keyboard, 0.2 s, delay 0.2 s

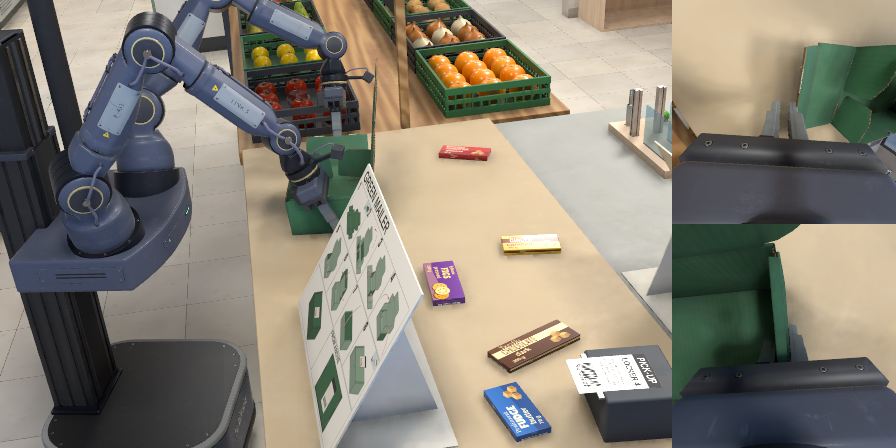R -71 836 1577, 42 91 0, -4 2 -100, 13. L -66 808 1979, -2 92 -40, -5 -40 -92, 10. Base. Camera 859, -4 47 88, 100 9 0

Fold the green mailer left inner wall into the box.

R> x1 L> a1 r13 s17 z41
